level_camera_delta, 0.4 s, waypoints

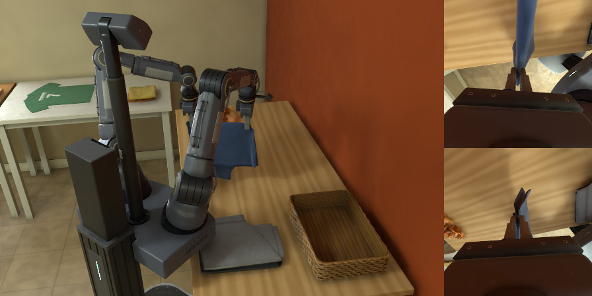R 86 810 1568, 2 99 13, -14 13 -98, 7. L -144 810 1601, 2 99 13, -14 14 -98, 8. Base. Camera 1111, -1 50 86, 100 3 0

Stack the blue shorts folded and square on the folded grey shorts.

R457500560505463500498 L459500486505463501499 B500500500
